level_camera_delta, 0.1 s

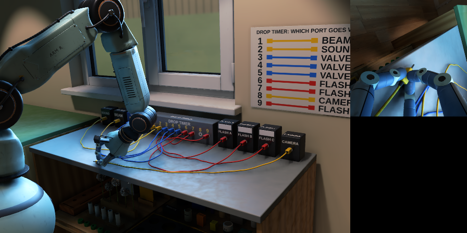R -293 467 1172, -69 64 32, 8 -38 92, 5, tips 0 -13 145, 5 3 141, -10 8 145. Base. Camera 484, -2 27 96, 100 6 0

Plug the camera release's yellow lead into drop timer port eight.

R501496499500500500495t500514492i491494493m518485486 B500500500
